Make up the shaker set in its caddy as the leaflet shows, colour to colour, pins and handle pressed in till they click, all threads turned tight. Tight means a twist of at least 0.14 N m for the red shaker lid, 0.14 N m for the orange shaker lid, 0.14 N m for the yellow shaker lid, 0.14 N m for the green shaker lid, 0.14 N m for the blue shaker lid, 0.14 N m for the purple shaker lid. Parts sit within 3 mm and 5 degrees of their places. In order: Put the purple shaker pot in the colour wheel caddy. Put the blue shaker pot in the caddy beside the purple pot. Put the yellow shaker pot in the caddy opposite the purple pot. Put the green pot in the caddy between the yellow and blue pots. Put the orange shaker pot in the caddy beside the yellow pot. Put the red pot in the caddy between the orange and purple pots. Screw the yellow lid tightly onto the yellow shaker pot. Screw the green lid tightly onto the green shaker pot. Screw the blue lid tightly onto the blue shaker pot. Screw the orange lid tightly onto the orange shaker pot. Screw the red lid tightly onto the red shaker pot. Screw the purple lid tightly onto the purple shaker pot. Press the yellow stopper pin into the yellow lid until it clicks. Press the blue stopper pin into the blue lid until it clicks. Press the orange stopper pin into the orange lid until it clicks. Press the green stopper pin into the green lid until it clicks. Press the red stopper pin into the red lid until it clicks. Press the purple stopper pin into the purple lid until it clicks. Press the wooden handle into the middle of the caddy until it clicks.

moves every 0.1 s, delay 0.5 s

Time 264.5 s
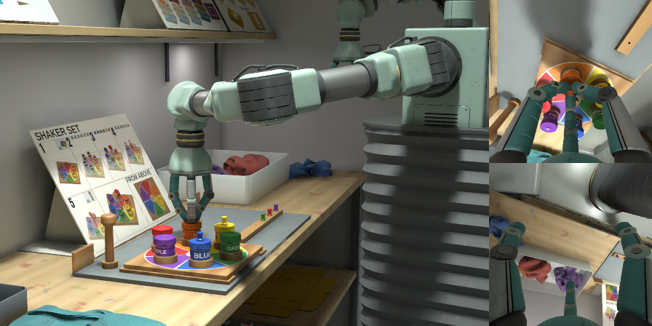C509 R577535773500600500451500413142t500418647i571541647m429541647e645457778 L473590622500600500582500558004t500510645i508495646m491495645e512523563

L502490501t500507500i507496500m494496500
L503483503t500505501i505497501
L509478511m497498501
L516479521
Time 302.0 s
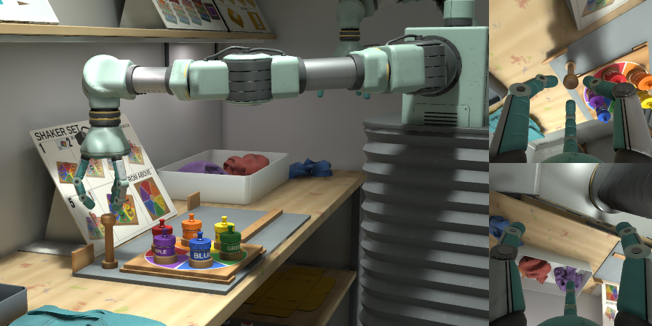C509 R577535773500600500451500413142t500418647i571541647m429541647e645457778 L435577594500600500530500595046t500531646i527485647m473485647e504515579

hold
L502499500
hold
hold
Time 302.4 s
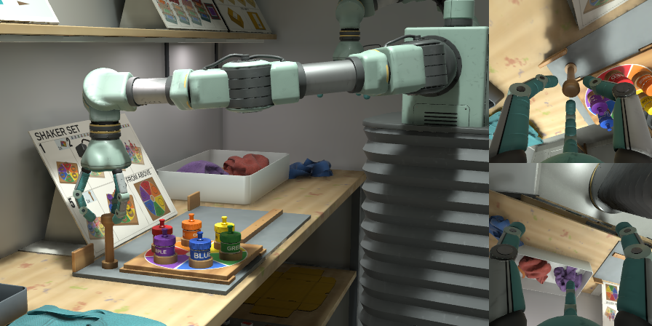C509 R577535773500600500451500413142t500418647i571541647m429541647e645457778 L435583594500600500530500595046t500531646i527485647m473485647e504518579

hold
hold
hold
L503498500
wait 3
Lt500496500i496502500m504502500
Lt500488500i489506500m511506500
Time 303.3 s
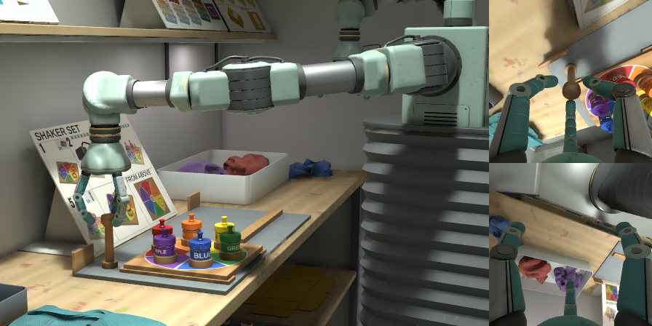C509 R577535773500600500451500413142t500418647i571541647m429541647e645457778 L434584594500600500530500595046t500531646i527485647m473485647e504519579

Lt500488500i489506500
Lt500491500
Lt500493497i490506495m510506495
Lt500484491i478513486m522513486
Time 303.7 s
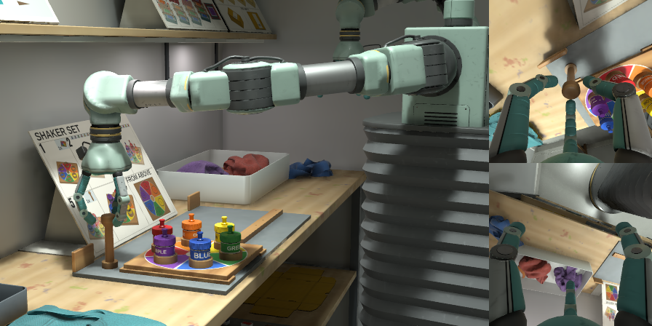C509 R577535773500600500451500413142t500418647i571541647m429541647e645457778 L435584594500600500530500595046t500531646i527485647m473485647e504519579

L502497500t500475485i469518476m532518476
L502490500t500475485i469518477
L503480500t500475485i469518476m532518476
L510468502
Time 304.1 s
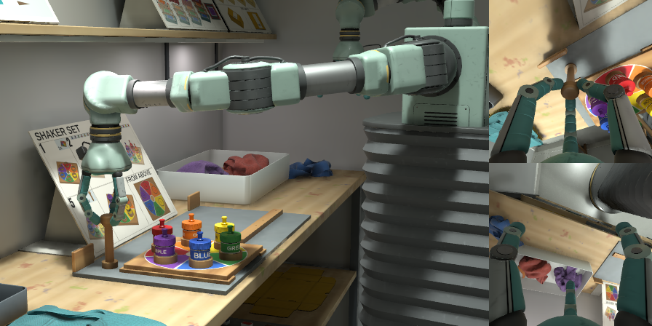C509 R577535773500600500451500413142t500418647i571541647m429541647e645457778 L435584594500600500530500595026t500520647i518489647m481489647e504519579

L520461504
L536460507
L549463510
L559470512
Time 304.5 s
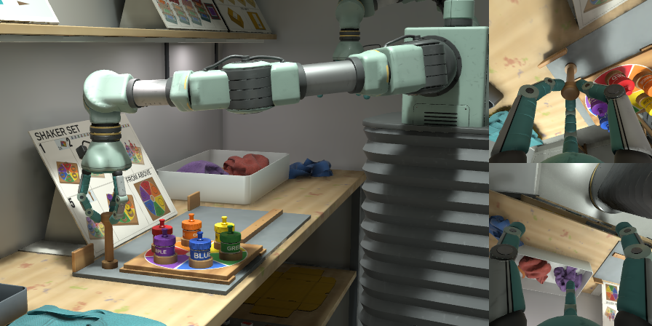C509 R577535773500600500451500413142t500418647i571541647m429541647e645457778 L435582594500600500530500595022t500518645i516491646m483490646e504519579

L564476514500500499500
L565485514
L563494514
L553507512
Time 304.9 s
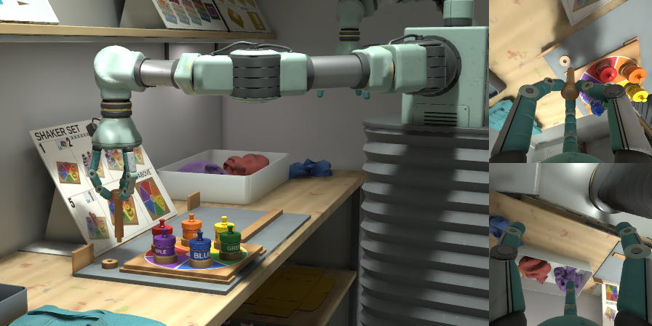C509 R577535773500600500451500413142t500418647i571541647m429541647e645457778 L442570596499600500530500595022t500518645i516491646m483490646e507513571

L542519509
L527525506
L516526503
L507519502
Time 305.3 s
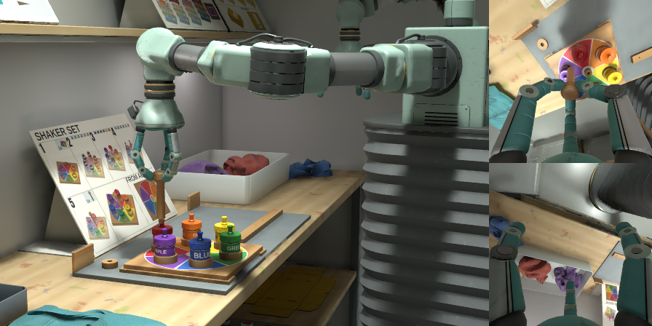C509 R577535773500600500450500413142t500418647i571541647m429541647e645457778 L463563600499600500530501595022t500518645i516491646m483490646e516511556

L503513501
Li468517476
L501501500
hold
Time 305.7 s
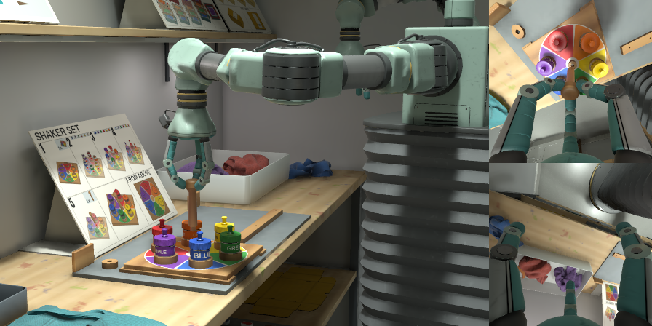C509 R577535773500600500451500413142t500418647i571541647m429541647e645457778 L476569603499600500530500595022t500518645i516491646m483490646e522513549

hold
hold
hold
hold
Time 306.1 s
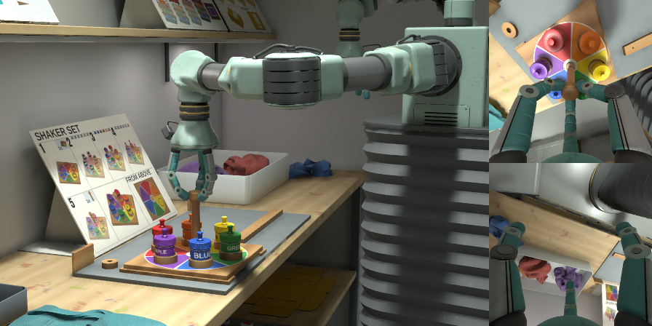C509 R577535773500600500451500413142t500418647i571541647m429541647e645457778 L477574603500600500530500595022t500518645i516490646m483490646e522514549

L501499500
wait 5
L501500499
L501502499
L501504498
L501505499
L501505499
L501504500
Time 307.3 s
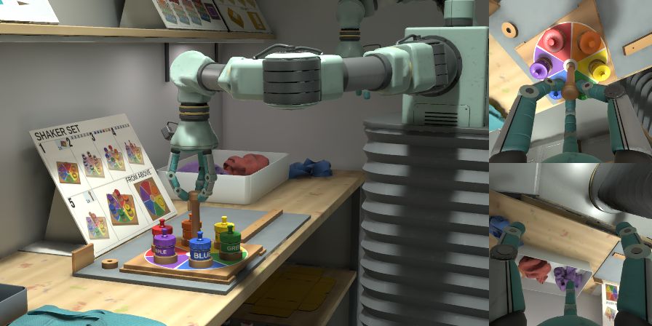C509 R577535773500600500451500413142t500418647i571541647m429541647e645457778 L477574603500600500530500595022t500518645i516490646m483490646e522515549

L501504500
L501504500
L501505500m532519475
L501505500
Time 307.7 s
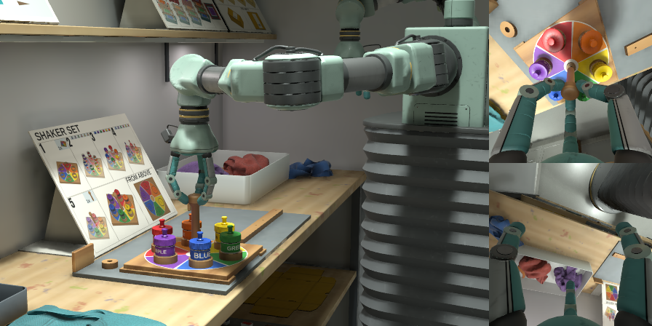C509 R577535773500600500451500413142t500418647i571541647m429541647e645457778 L477576603500600500530500595022t500518645i516490646m483490646e522515549

L501505500
L501505500
L501506500
L501507500
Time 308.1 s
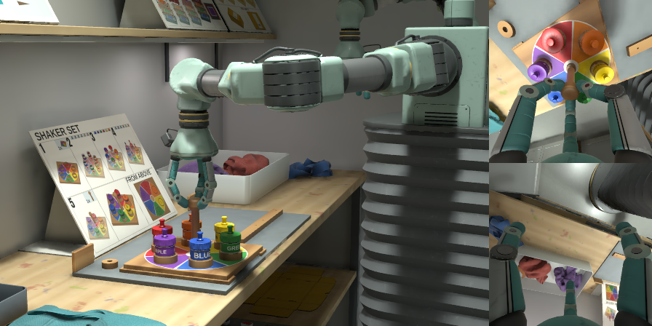C509 R577535773500600500451500413142t500418647i571541647m429541647e645457778 L477578603500600500530500595022t500518645i516490646m483490646e522516549

L501508499
hold
hold
hold
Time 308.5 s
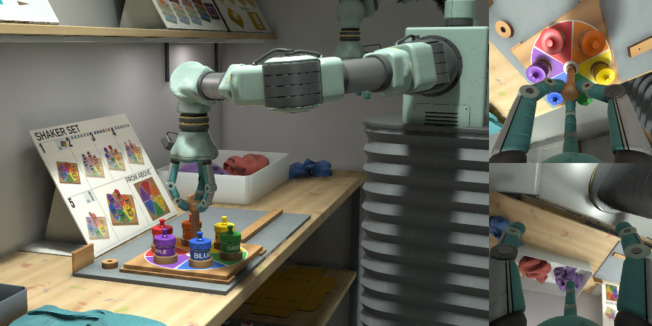C509 R577535773500600500451500413142t500418647i571541647m429541647e645457778 L477579603500600500530500595022t500518645i516490646m483490646e522516549

L501503499500499500500t500486493i481510489m519511489
L501500499500498500500t500499499i498501499m502501499
L501499499t500501500i501499500m499499500
L501499499t500502500i502499500m498499500
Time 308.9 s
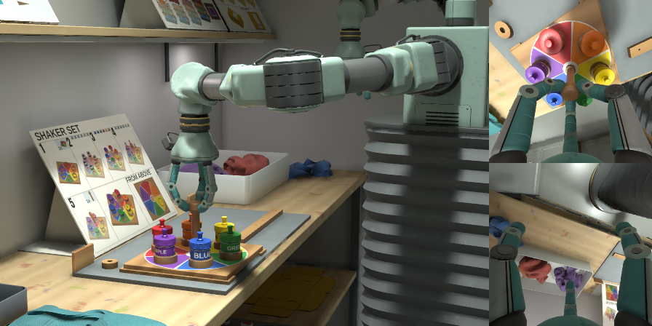C509 R577535774500600500451500413142t500418647i571541647m429541647e645457778 L477580603499600500530500595022t500518645i516491645m483491645e522516549

L501498500t500503500i502498500m498499500
L502496500t500507500i507496500m495497500
L502488500t500518501i514492501m486492501
L502480499t500514501m488493501
L506470498
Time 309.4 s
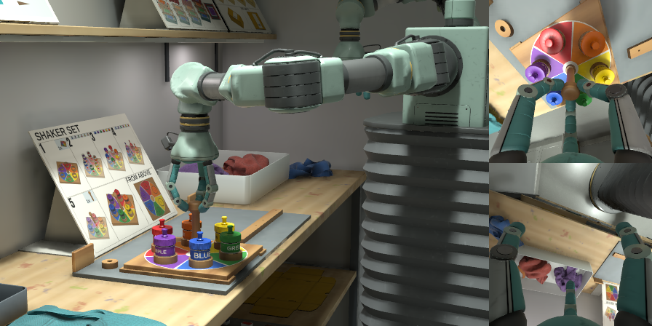C509 R577535773500600500451500413142t500418647i571541647m429541647e645457778 L477580603500600500528500596026t500520645i518490646m481489646e522516549

L512464496
L522458493m499499500
L530455490
L533457489499501499500
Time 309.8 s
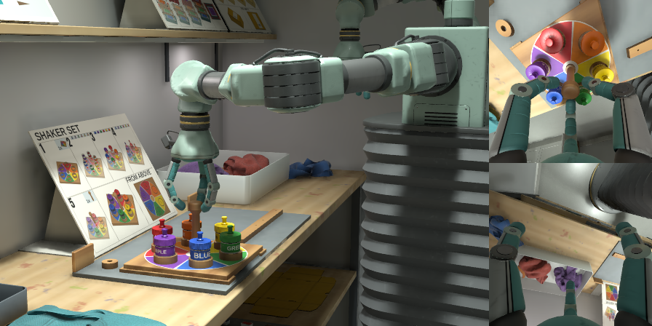C509 R577535773500600500451500413142t500418647i571541647m429541647e645457778 L477578603500600500528500596048t500533646i527485646m472485646e522516549

L531462490
L524470492
L518477494
L512485496500501500500
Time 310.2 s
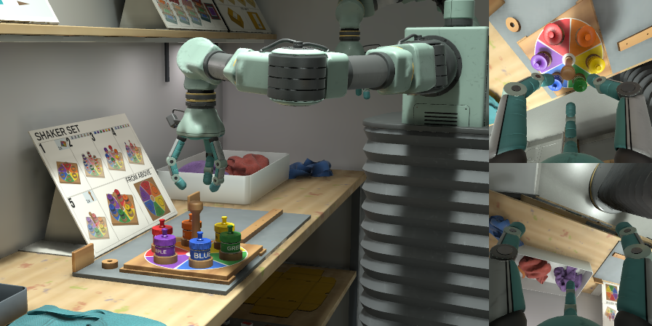C509 R577535773500600500451500413142t500418647i571541647m429541647e645457778 L481566602499600500528500596059t500537646i532481647m467482647e524513546

L508490498
hold
hold
hold
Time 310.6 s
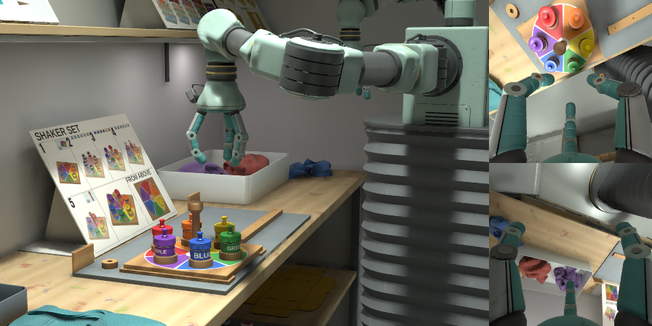C509 R577535773500600500450500413142t500418647i571541647m429541647e645457778 L491554598500600500529500596059t500537646i532481647m467481647e529509542

hold
hold
hold
hold
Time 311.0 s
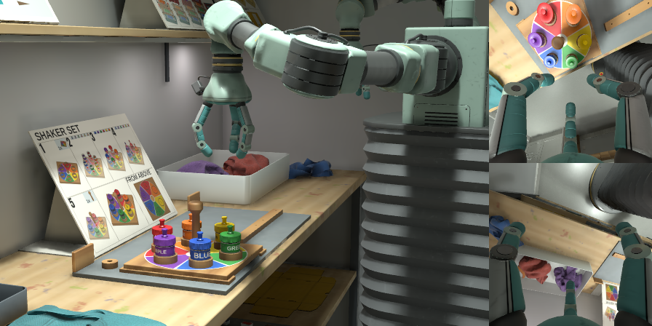C509 R577535773500600500451500413142t500418647i571541647m429541647e645457778 L493551598499600500530500595059t500537646i532481647m467481647e531509540

hold
hold
hold
hold
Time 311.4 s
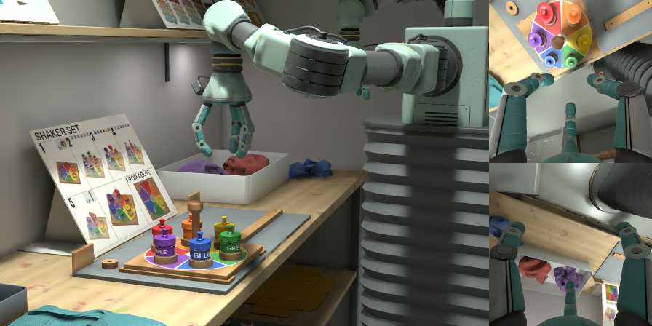C509 R577535773500600500451500413142t500418647i571541647m429541647e645457778 L493551598500600500530500595059t500537646i532481647m467481647e531509540

hold
hold
hold
hold
